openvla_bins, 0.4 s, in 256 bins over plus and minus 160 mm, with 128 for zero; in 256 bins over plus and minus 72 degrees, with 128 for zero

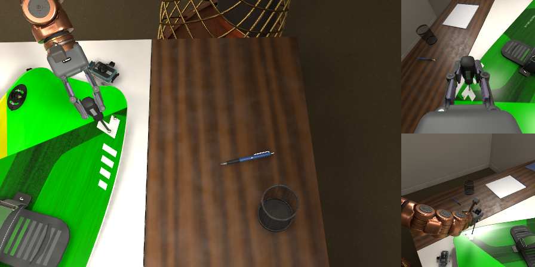R -231 -53 1000, 42 90 13, -90 43 -10, 26. Camera 1082, -1 -46 -89

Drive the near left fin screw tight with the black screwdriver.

129 129 127 128 128 128 3
